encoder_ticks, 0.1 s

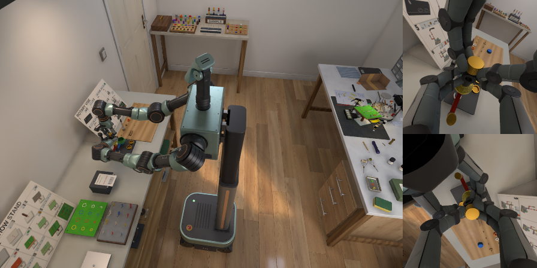R joints 56 -15 48 -10 -103 30, 663 -99 222, 3 -2 -100, 94 -34 3, 14, tips 0 -15 144, 12 13 145, -12 20 147. L joints 46 -13 40 50 -71 24, 662 -97 190, 15 -85 -50, -92 -31 24, 18, tips 0 18 145, 12 -17 146, -12 -18 146. Torso joints 855. Base. Camera -50 827 1384, 9 -65 -75, -99 -14 0
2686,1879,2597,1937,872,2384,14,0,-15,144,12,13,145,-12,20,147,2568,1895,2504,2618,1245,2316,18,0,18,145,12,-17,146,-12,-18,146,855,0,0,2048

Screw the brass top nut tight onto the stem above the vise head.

2694,1878,2584,1932,868,2698,0,0,8,132,12,-1,139,-12,-5,137,2565,1897,2510,2620,1243,2320,3,0,-11,130,12,7,135,-12,5,135,855,0,0,2048
